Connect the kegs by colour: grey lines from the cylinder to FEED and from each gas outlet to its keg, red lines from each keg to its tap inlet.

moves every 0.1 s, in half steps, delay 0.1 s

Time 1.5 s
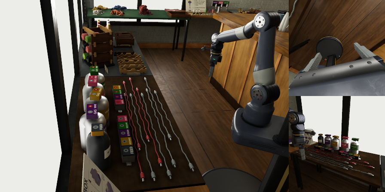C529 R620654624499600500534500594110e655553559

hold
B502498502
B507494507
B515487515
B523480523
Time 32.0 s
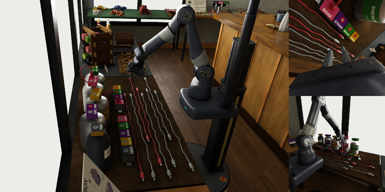C529 R489675619484591538408472529028e559558597

R470566516536468474500
R470566516536468476500
R472566516534470476500
R476568520530474480500
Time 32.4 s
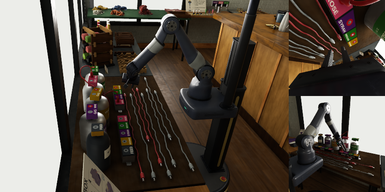C529 R483690622489580558401487500028e540571592

R480564522526478484500
R490550522516486490500
R496534518508494496500
R500516510502498498500
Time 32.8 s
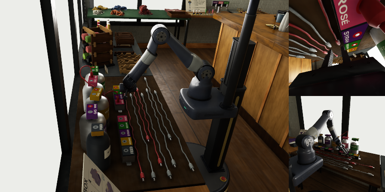C529 R479703627489571569401499485028e527585590

hold
hold
hold
R502508514498496516494
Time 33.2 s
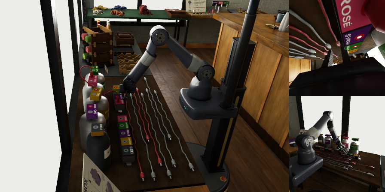C529 R479704627489571570401500484028e525587590

R500520526496494532500
R496532536496496528500
R487538540496500520500
R490534534
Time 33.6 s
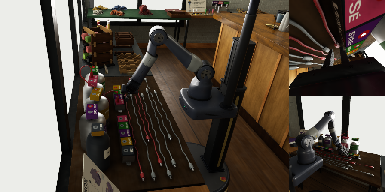C529 R478709633475569568403482482022e524588594

R496522524
R500512512502500490500
R504508506504500478500
R504508502504498472500
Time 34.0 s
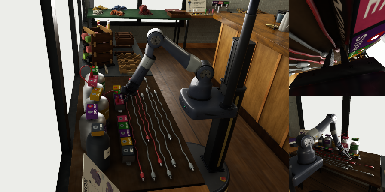C529 R477714638477570568403485483022e521593598

R504506502504500474500
R504504500504500486500
R504504500502500496478
hold
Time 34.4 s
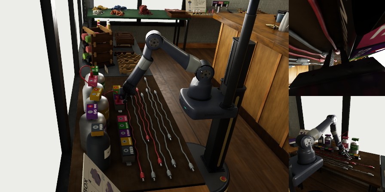C529 R477715638487570570402499482022e520596597

R502500500498500500500
hold
hold
hold
R502478498496504500500
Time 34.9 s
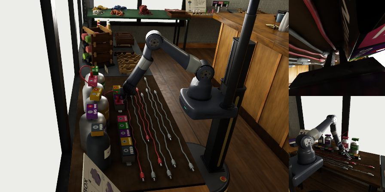C529 R478715638487570570402500482016e520596597

R504454496488508498500
R508442494478518498500
R510442490470528498500
R512448486462532497500
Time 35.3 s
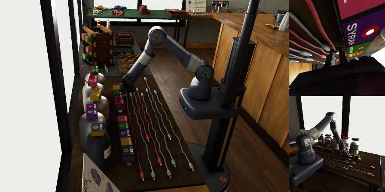C529 R478708637493577564401499489016e524588598

R516456488460532499500
R518456488458534503500
R516458486458534507500
R516458486460534509500
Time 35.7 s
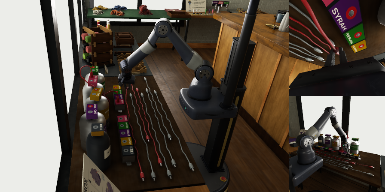C529 R481697634505592539401500514016e533578605

R516458486460534509500
R514460488462534513500
R510464486462534515500
R500476482462534517500
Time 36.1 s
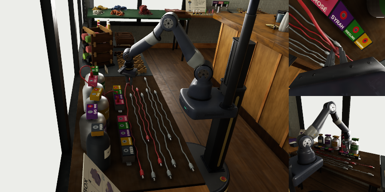C529 R484688631503600509408499539016e542570611

R486488480464534520500
R476496478466534524500
R472500478468532526500
R472502478470532528500
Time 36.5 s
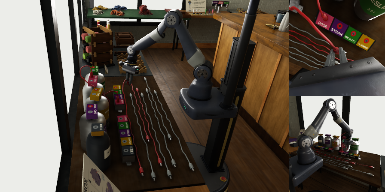C529 R481685627486598483421500561016e546568616

R472502478472532528500
R474500480474530528500
R476500482478528526500
R474502482482526526500
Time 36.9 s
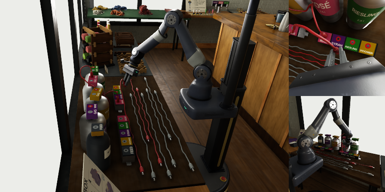C529 R475685623462587469437500578016e547568619

R470504482486522524500
R466508482488518518500
R464510482490516516500
R468508486494510512500
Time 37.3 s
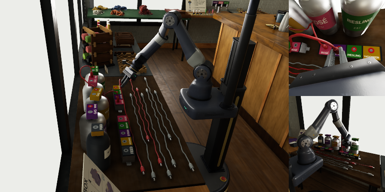C529 R468687619443576468452500588016e544571620

R478506490496506508500
R490502494498504504500
R498500498
hold
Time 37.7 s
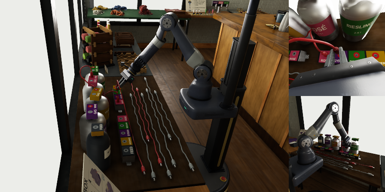C529 R463688616436571470457500590016e541573619

hold
R502514500
R502528500
R500534500
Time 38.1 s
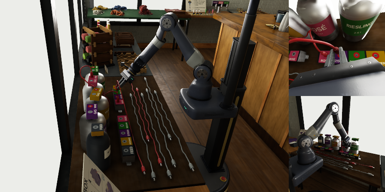C529 R463690616436571470457500590016e540574619

R500532500
R502526500
R502518500
R502516500
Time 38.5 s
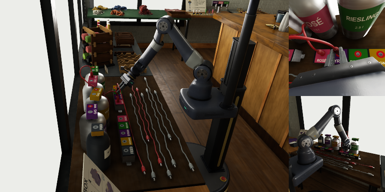C529 R463697616436571470457500590016e536579621

R502514500
R502508500
hold
hold
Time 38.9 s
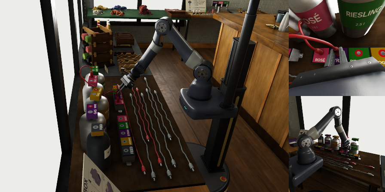C529 R463700617436571470457500590016e534581622

hold
R500512500
R500522500
R500530500
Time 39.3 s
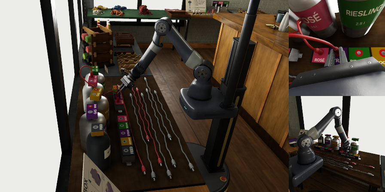C529 R463701617436570469457500590016e533582622

R500532500
R500536500
R500532500
R500534500
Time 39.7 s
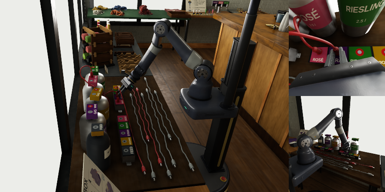C529 R463703617435569469457500590016e532584623

R500532500
R500518500
R500504500
R500498500
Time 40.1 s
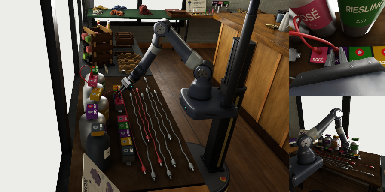C529 R463703617435569469457500590016e532584623

R500492500
hold
hold
R502498500
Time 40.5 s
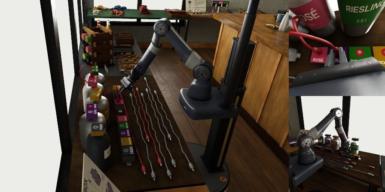C529 R463703616436571470457500590016e533583622

hold
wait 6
R502498500500500500512
hold
hold
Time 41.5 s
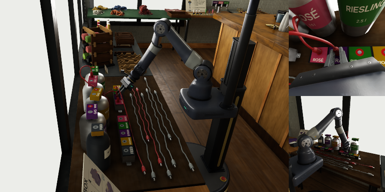C529 R463703616436571470457500590021e533583622

hold
hold
R512486504
R530464512498500500500
R552442503490508496500
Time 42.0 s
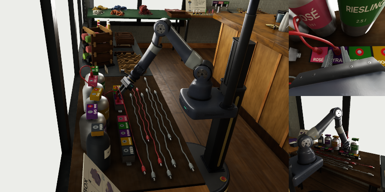C529 R464702617436571470457500590028e534582622

R570430483478518490500
R577430459468526482500
R575436445464530478500
R573440435460532477500
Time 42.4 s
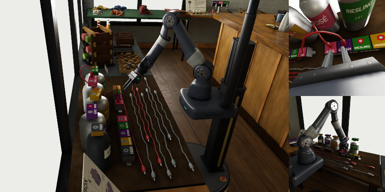C529 R477688614438571467469517594028e547569619

R573440431460532477500
R569446425460530473500
R563454417460528471500
R549472403460524469500
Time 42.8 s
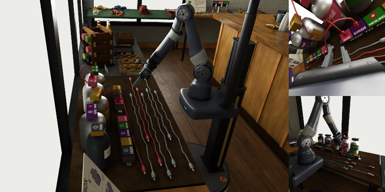C529 R493675599442571460497547588028e563557609

R534492388460516465500
R524504378463512461500
R520508378467510458500
R520508376471508458500
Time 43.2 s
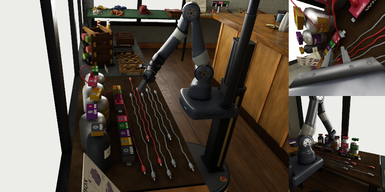C529 R501671575453571448524567570028e567554601

R520506378475508458500
R520508376477510456500
R520510376481512454500
R514518376485510456500
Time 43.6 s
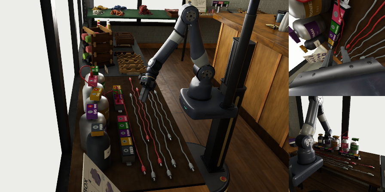C529 R505673548473572436551567554028e562557591

R506528376489510458500
R502538378493510458500
R500540378495512460500
R500542376495514460500
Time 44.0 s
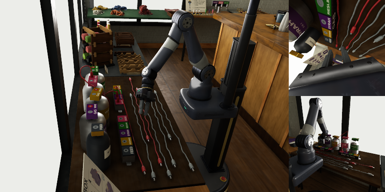C529 R507679521491572432575550543028e553564578

R500542378497514462500
R498542380498516464500
R498542380498518466500
R499546388500518468500
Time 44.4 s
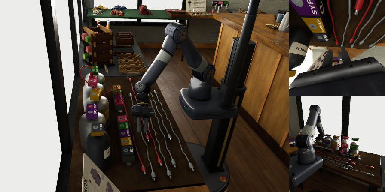C529 R507688494505572430591526533028e545576561

R501550404502516472500
R503550432502514478500
R503544458502510484500
R502528480500506490500
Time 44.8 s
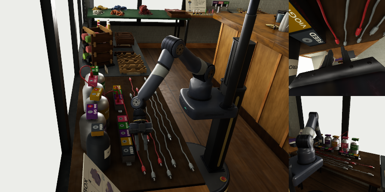C529 R508699473512571431597505522028e541590548

R502512494
hold
hold
hold
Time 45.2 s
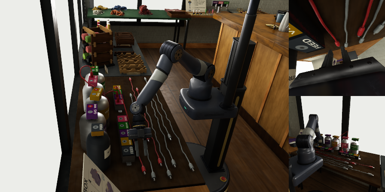C529 R508703470514571430598500519028e540594545

hold
hold
R500496502
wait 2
R502500498500500500497
R508512486500498500500
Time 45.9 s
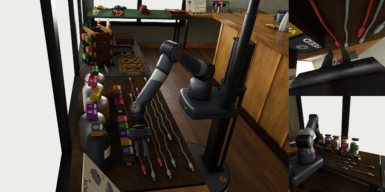C529 R508703470513571430598500519028e540594545

R512524470500496500500
R513536460
R513540458
R510536466
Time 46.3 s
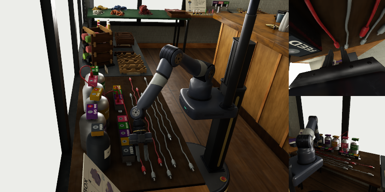C529 R510708464515571431598500521025e540600541

R504524480
R502516490
R502510496
hold
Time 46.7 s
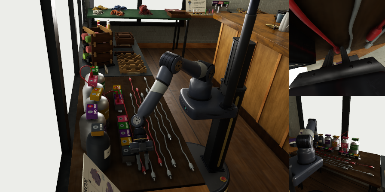C529 R511715459515571431598500521025e540606537

R502502502500500500475
hold
hold
hold
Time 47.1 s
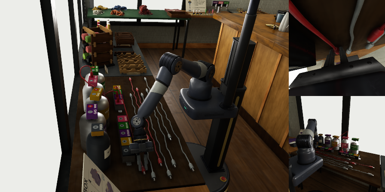C529 R511715458515570431598500521017e540607537

hold
hold
R502474506502496504500
R500446512502490510500
R496422528506480522500
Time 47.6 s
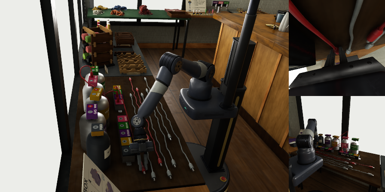C529 R511714459515571431598501522016e540605537

R495416546510472532500
R495418556514466536500
R493426560515464538500
R493432560515466538500
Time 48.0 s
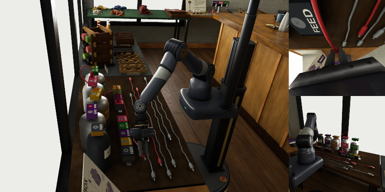C529 R510696467511578438589520541016e546589544

R495430562515466538500
R495432560515466538500
R493432560517466538500
R493432558517466538500
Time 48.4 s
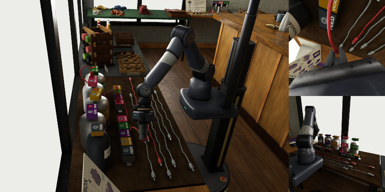C529 R508681480501586450567537565016e554574553

R493432558517466538500
R493432558517468538500
R493430560519468538500
R493432560521468538500
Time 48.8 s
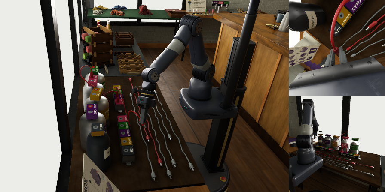C529 R507667492487591460536542583016e564563563

R489434556522470536500
R463440550522474536500
R433448543522478536500
R404460533520482536500
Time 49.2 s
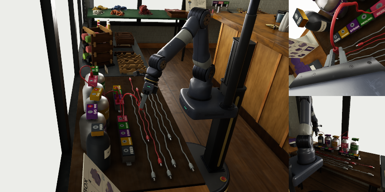C529 R502653504469590469505534594016e574556572

R384468522520488532500
R376474518520492530500
R376474518520492532500
R376476516520492530500
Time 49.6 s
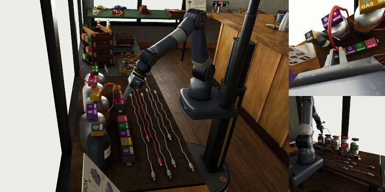C529 R479645509451584479488518598016e567558571

R380480510516494528500
R388490498510498522500
R402496491506500518500
R428502489502500512500
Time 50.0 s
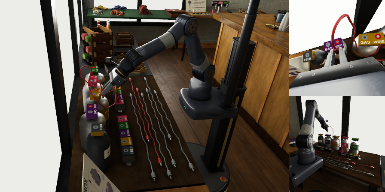C529 R452641511436575486481502598016e555566566

R452502491500502508500
R476500496
R494498500500500502500
hold
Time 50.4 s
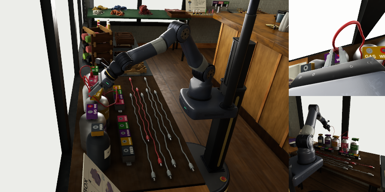C529 R441642509431571488482500598016e548573562

hold
hold
hold
hold
hold
